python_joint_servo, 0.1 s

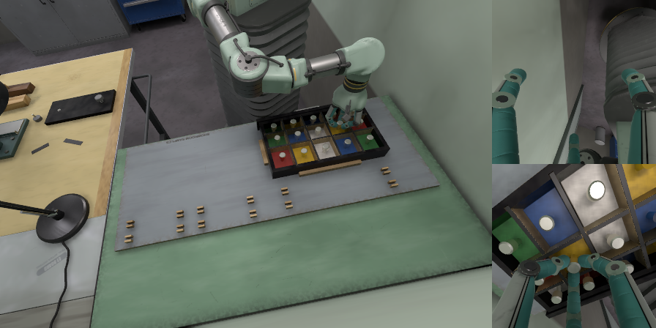R joints 74 20 -81 83 -143 113 24, 540 -82 75, 0 -2 -100, -100 -2 0, 14, tips 0 -15 146, 13 7 146, -13 7 146. L joints 159 12 -131 131 -60 85 -41, 264 159 353, -12 39 -92, 4 -92 -39, 142, tips 0 82 147, 71 -41 147, -71 -41 147. Torso joints 383. Base. Camera 779 -590 679, -46 26 -85, 63 77 -11
right.servo_j([1.288, 0.341, -1.411, 1.455, -2.499, 1.970, 0.422])
right.gripper.move(0.014)
right.move_thumb(0.000, -0.015, 0.146)
right.move_index(0.013, 0.007, 0.146)
right.move_middle(-0.013, 0.007, 0.146)
left.servo_j([2.767, 0.214, -2.280, 2.291, -1.042, 1.489, -0.707])
left.gripper.move(0.142)
left.move_thumb(0.000, 0.082, 0.147)
left.move_index(0.071, -0.041, 0.147)
left.move_middle(-0.071, -0.041, 0.147)
torso.move(0.383)
base.move(0.000, 0.000, 0.000)

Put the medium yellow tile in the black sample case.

right.servo_j([1.275, 0.337, -1.413, 1.447, -2.505, 1.958, 0.425])
right.gripper.move(0.001)
right.move_thumb(0.000, -0.004, 0.141)
right.move_index(-0.002, -0.001, 0.137)
right.move_middle(0.001, -0.001, 0.138)
